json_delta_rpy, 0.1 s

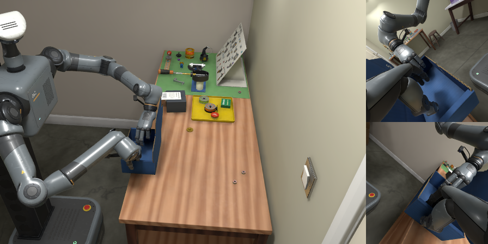R 497 -90 852, 2 5 -100, -2 100 5, 11, tips 17 32 123, 25 59 124, 6 59 124, -13 40 63. L 526 62 877, 0 -5 -100, 19 98 -5, 59, tips 20 -11 124, 27 -87 125, 6 -87 124, -13 -41 66. Base. Camera 748 -1129 1893, -2 80 -61, 100 5 3

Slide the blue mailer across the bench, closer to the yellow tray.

{"right": {"grip": 0.00, "thumb": {"thumb_x": 0.6, "thumb_y": 3.3, "thumb_z": -1.6}, "index": {"index_x": -0.5, "index_y": -1.3, "index_z": -0.6}, "middle": {"middle_x": 0.0, "middle_y": -1.3, "middle_z": -0.9}, "ring": {"ring_x": 0.0, "ring_y": 0.4, "ring_z": -1.8}}, "left": {"position": {"x": 0.0, "y": 0.8, "z": 9.6}, "grip": 0.65}}
